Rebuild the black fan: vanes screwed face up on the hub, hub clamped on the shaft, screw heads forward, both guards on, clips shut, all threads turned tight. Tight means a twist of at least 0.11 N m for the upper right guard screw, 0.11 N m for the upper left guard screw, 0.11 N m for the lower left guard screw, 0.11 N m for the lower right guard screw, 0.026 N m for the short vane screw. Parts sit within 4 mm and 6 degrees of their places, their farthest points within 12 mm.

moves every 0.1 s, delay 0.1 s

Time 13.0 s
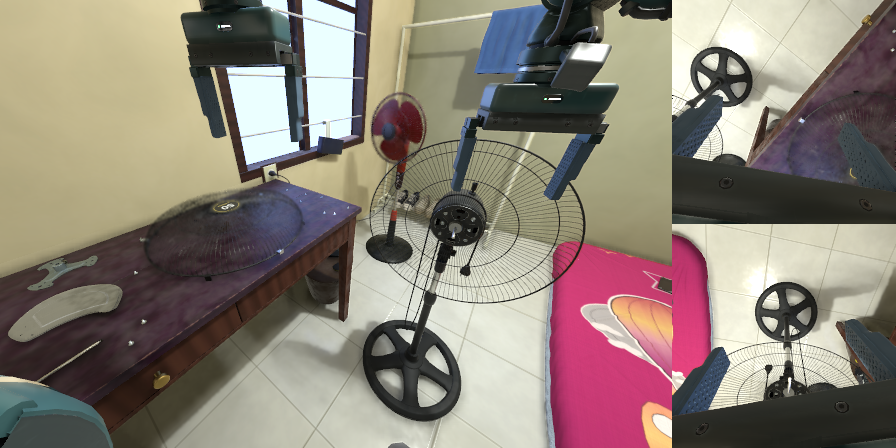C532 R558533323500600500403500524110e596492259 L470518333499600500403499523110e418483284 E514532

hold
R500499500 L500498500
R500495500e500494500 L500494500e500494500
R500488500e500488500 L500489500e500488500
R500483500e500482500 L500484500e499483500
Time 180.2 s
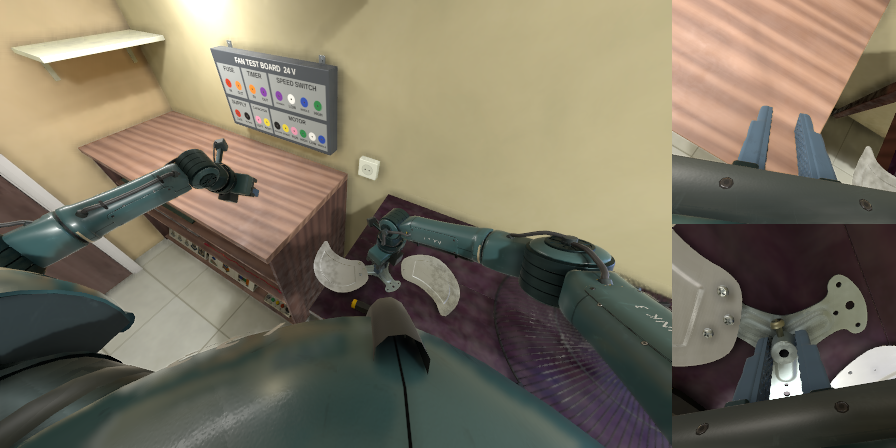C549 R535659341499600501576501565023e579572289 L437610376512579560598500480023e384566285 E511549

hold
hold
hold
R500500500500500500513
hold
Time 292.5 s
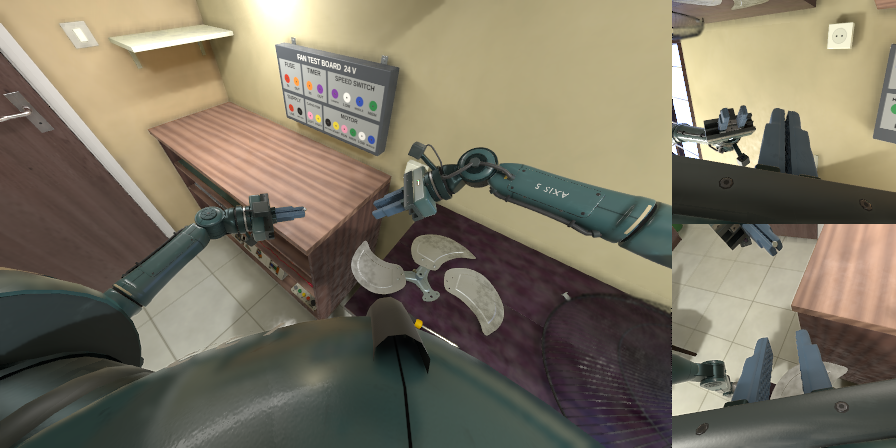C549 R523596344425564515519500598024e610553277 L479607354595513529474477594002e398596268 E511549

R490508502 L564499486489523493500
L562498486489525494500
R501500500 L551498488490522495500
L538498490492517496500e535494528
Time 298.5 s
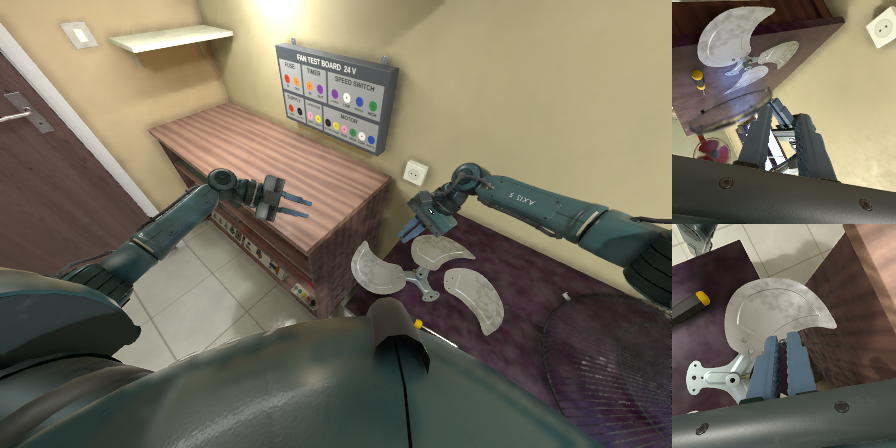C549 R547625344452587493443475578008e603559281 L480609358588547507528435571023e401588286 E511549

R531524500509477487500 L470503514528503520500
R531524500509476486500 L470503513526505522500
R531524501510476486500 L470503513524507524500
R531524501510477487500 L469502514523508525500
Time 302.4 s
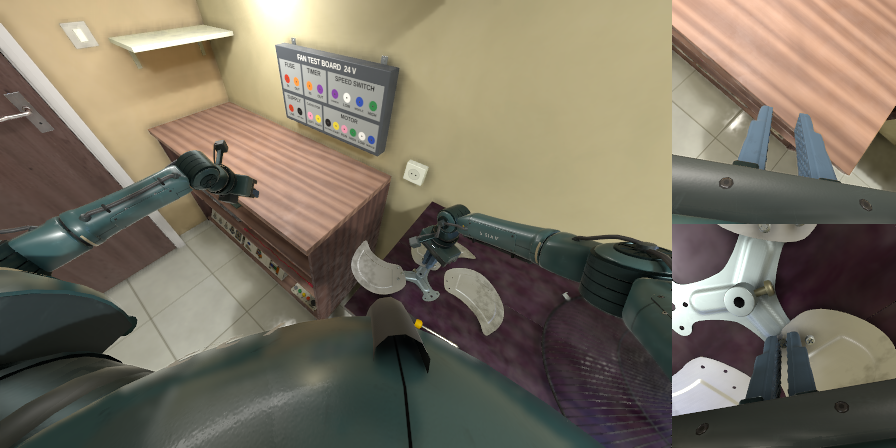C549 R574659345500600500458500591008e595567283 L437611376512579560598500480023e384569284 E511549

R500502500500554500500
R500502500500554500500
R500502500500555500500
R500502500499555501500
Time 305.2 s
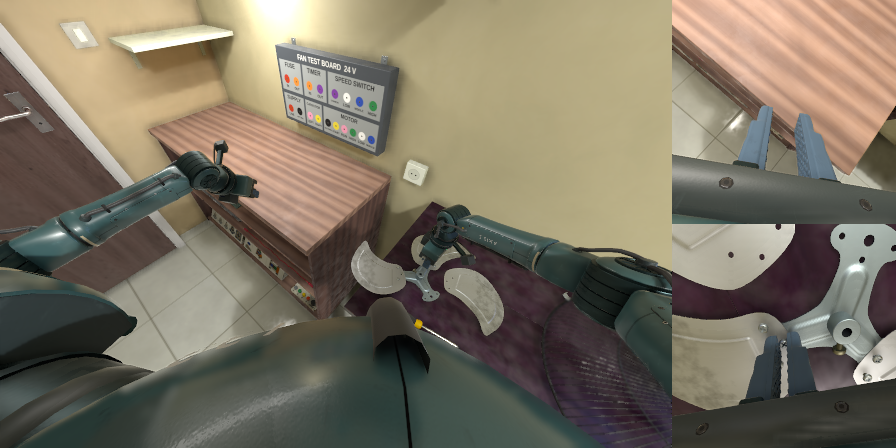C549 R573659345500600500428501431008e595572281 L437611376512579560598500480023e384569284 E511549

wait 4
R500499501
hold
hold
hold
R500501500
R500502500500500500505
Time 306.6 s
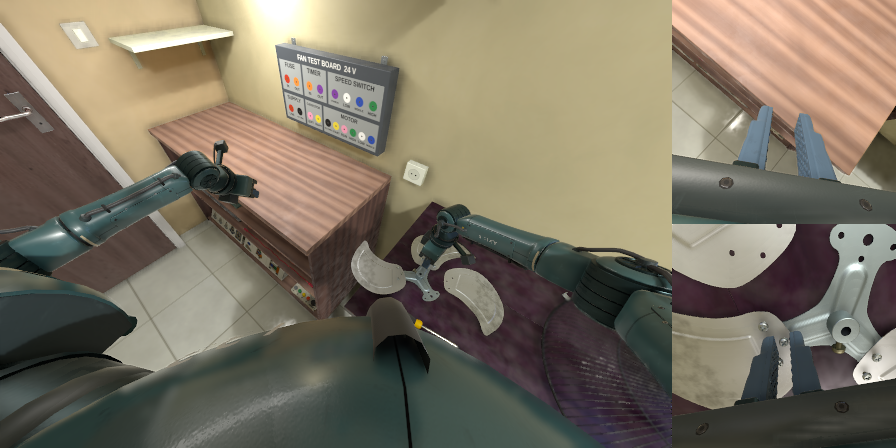C549 R573659345501600501428501431013e595572281 L437611376512579560598500480023e384569284 E511549

hold
hold
hold
R500501500
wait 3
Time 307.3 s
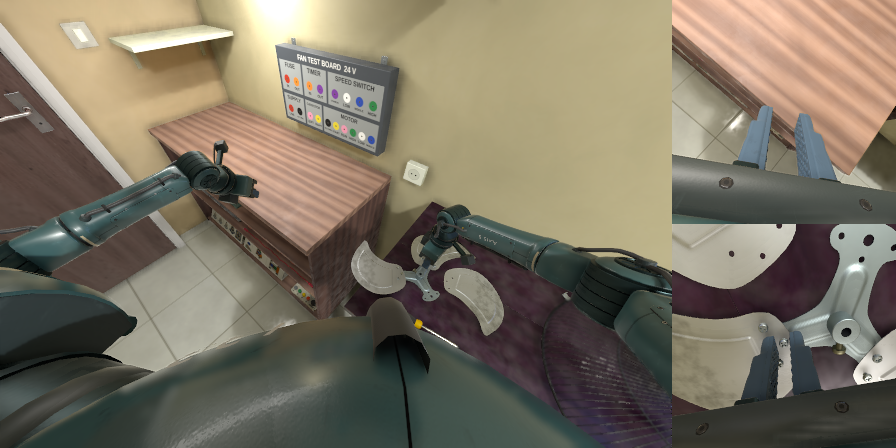C549 R574659345501600500428501431013e595572281 L437611376512579560598500480023e384569284 E511549

R500488500500500500525
R499477498500497500500
R492474489500489501500
R484481479499481501500
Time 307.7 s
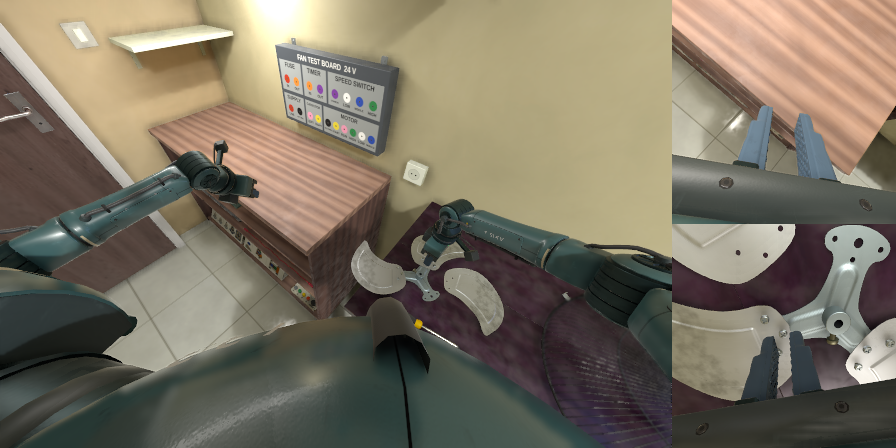C549 R573653344500600501430501428013e598570280 L437611376512579560598500480023e384569284 E511549

R481489476499480500500
R482496478499485500500
R489500486500492500500
hold
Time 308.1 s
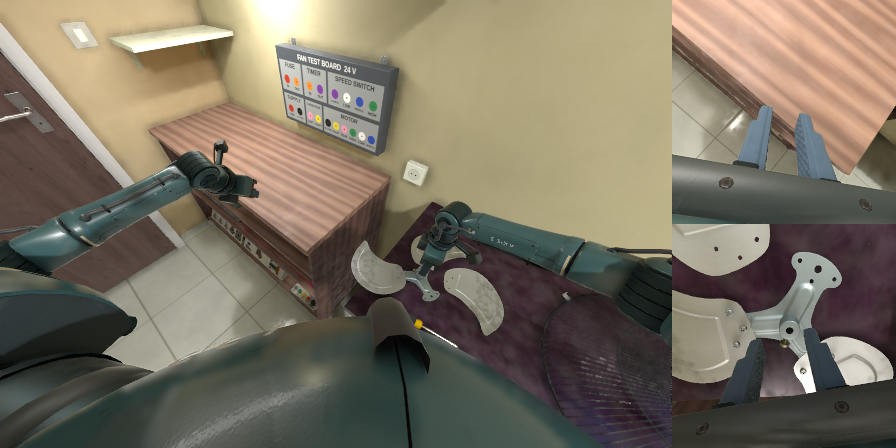C549 R566649335500600500450500414038e604567277 L437611376512579560598500480023e385569284 E511549

R500500499
R500500500499500501500
hold
hold
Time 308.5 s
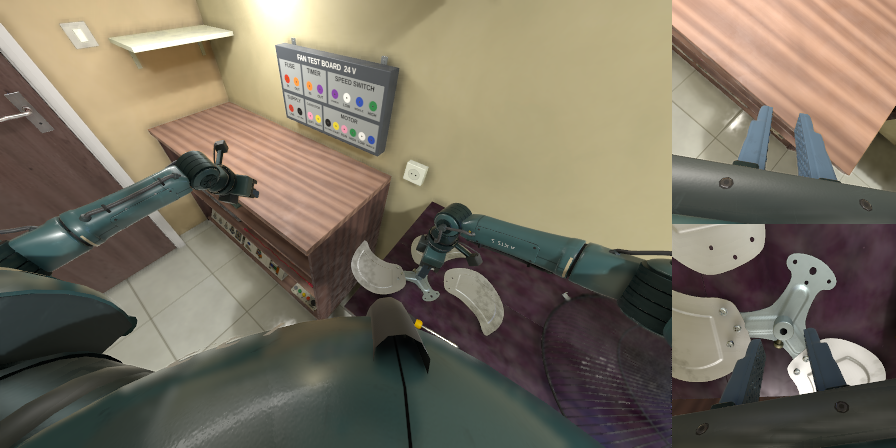C549 R565649335500600500451500413038e604567277 L437611376512579560598500480023e384569284 E511549

R500507500
R500513501
R499518501
R499518501500499500500
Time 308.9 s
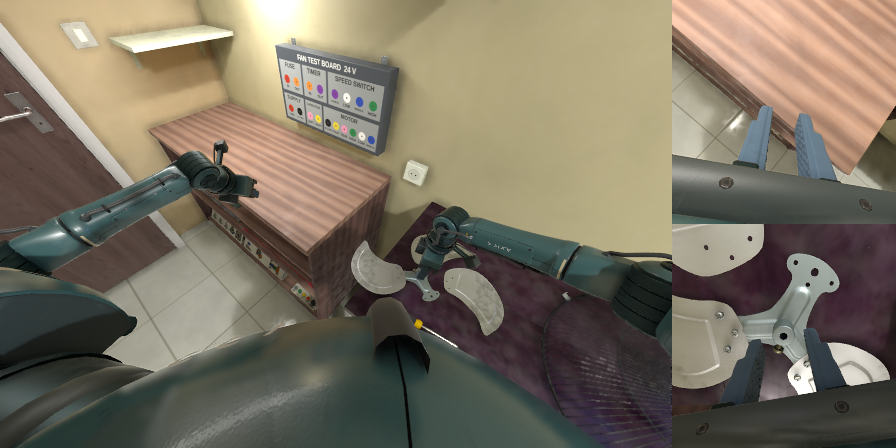C549 R565653335499600500451499413038e603569277 L437611376512579560598500480023e384569284 E511549

R500519500
R500516500500500500500
R499510500
hold
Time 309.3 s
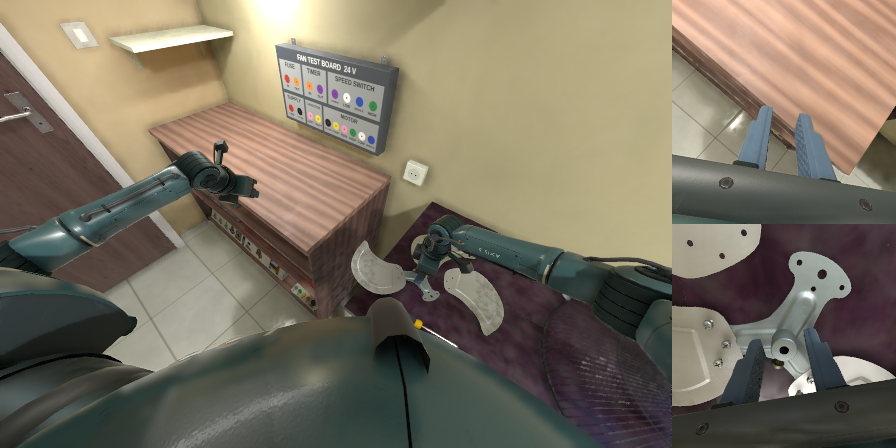C549 R565660335499600499451499413038e600572277 L437611376512579560598500480023e384569284 E511549

hold
hold
R501500500500500500477
hold
hold
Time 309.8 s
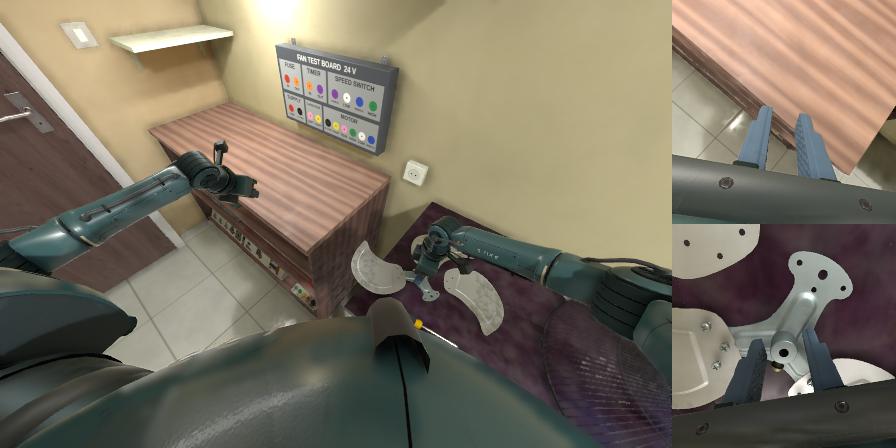C549 R565660335499600499451499413031e599573277 L437611376512579560598500480023e384569284 E511549

hold
hold
hold
hold
R500500500500500500490
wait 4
R500491500e504492502
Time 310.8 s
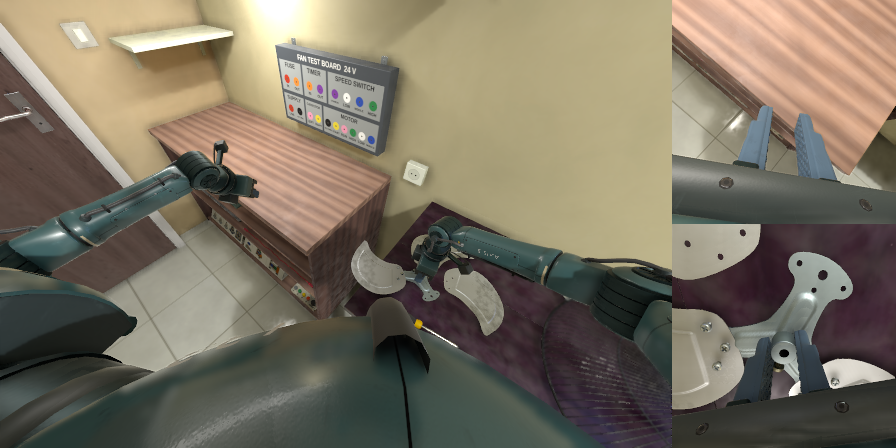C549 R565660335499600499451499413021e600573277 L437611376512579560598500480023e384569284 E511549

R500481500
R500473503500498500500
R500472507500494500500
R502480515500486500500
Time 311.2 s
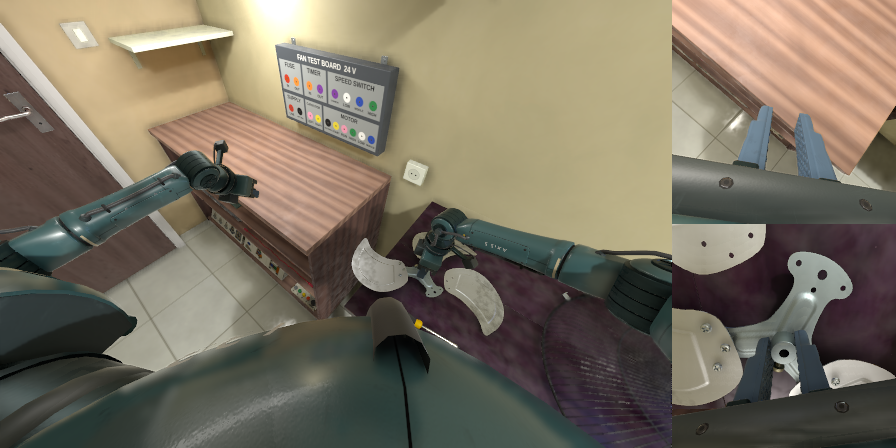C549 R565652335500600499453499412021e602569278 L437611376512579560598500480023e384569284 E511549

R504491522500478501500
R504498527501475500500
R504499528501475500500
R503503523501478500500
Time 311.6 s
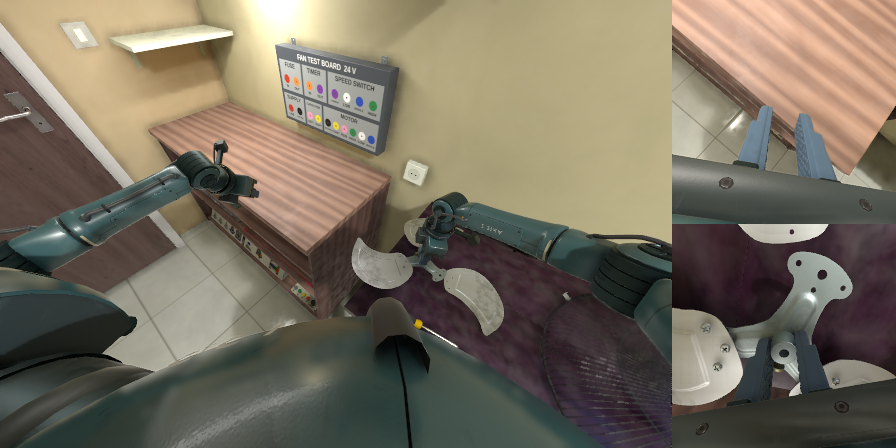C549 R567649345499600499482498402021e598566282 L437611376512579560598500480023e384569284 E511549

R503507518501483500500
R501513510501490500500
R500516504
R500519500
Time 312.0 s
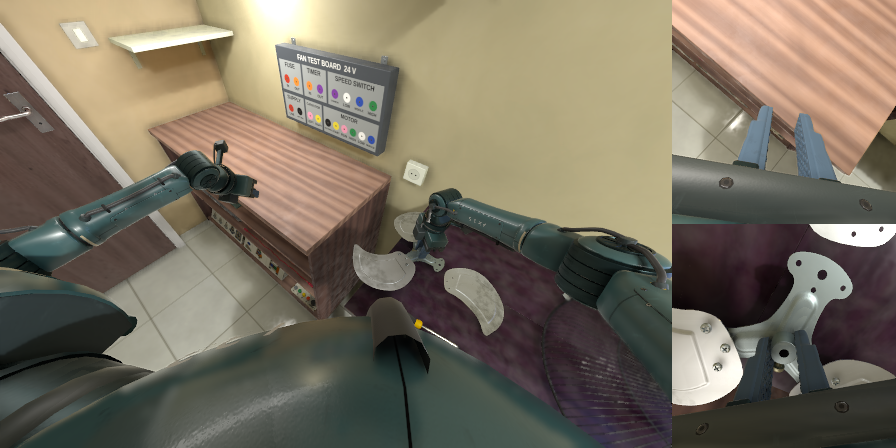C549 R567653351499600499504499400021e589568286 L437611376512579560598500480023e384569284 E511549

R500518500
R500512500
hold
hold
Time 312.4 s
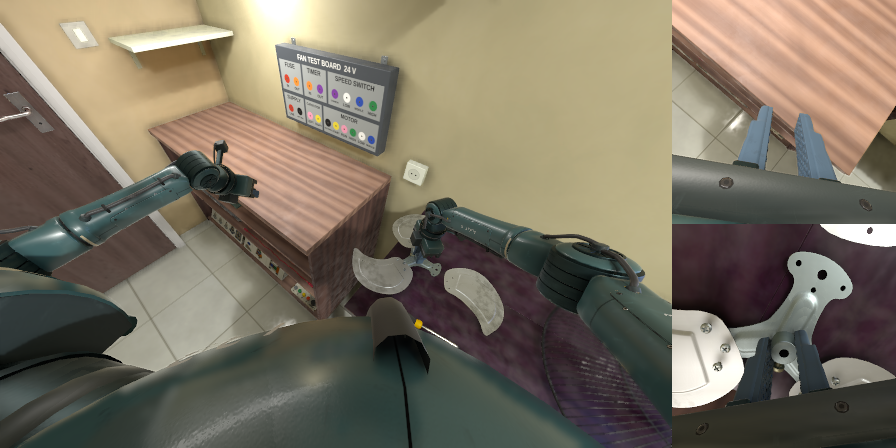C549 R567659351499600499504499400021e585572286 L437611376512579560598500480023e384569284 E511549

hold
R500500500
R500502500
R500505500
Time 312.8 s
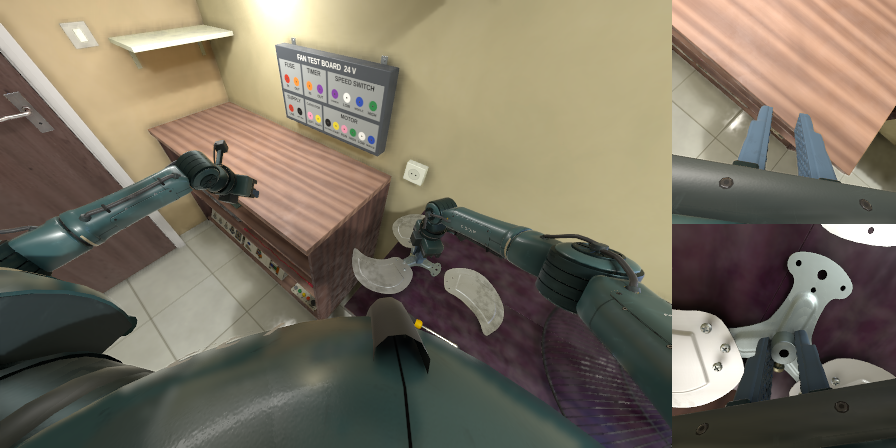C549 R567659351500600499503499400021e585572287 L437611376512579560598500480023e384569284 E511549

R500505500
R500499500
R500499499
hold
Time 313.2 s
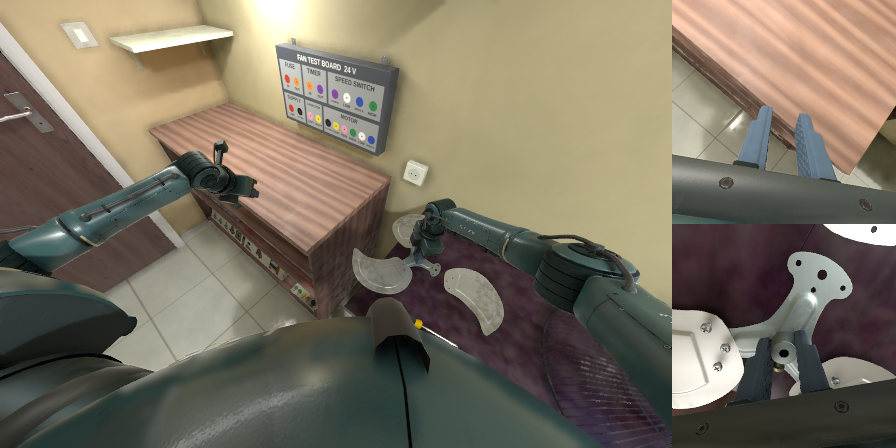C549 R568660351499600499503499400021e584572287 L437611376512579560598500480023e384569284 E511549

hold
hold
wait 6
R500500500500500500514
hold
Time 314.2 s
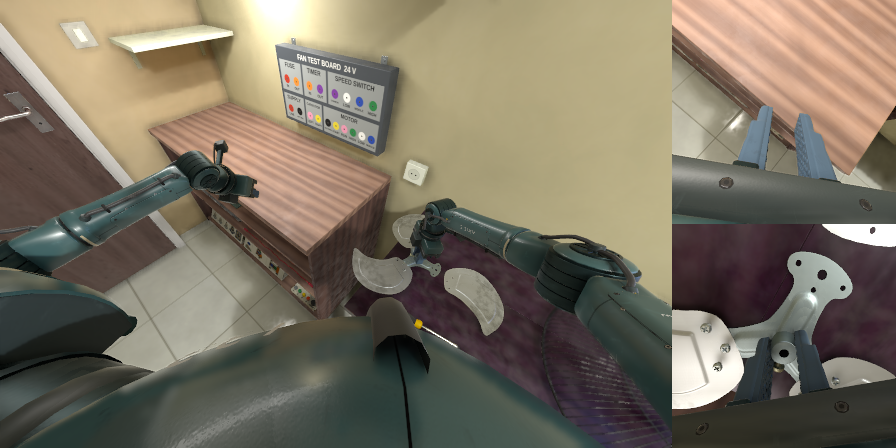C549 R568660351500600499503499400021e584572287 L437611376512579560598500480023e384569284 E511549

hold
hold
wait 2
R500486499500499500489
R499471498501497501500
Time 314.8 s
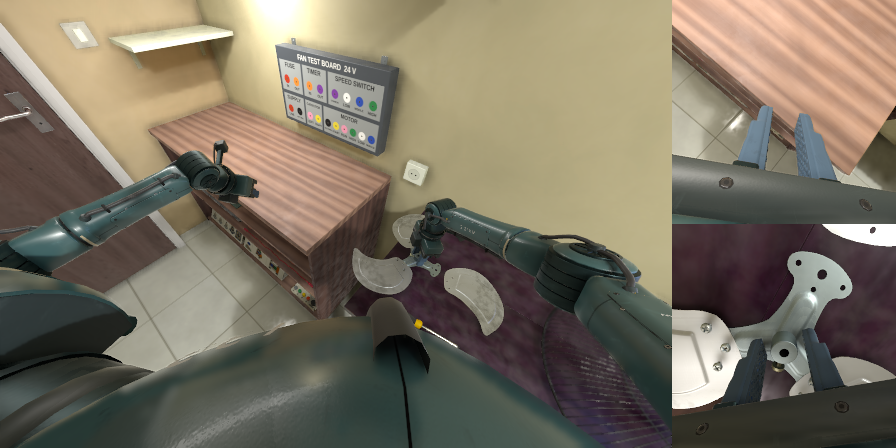C549 R568660351500600499503499400035e584572287 L437611376512579560598500480023e384569284 E511549

R497458496503487503500
R495454493505475505500
R492452490509469504500
R490453486513467503500
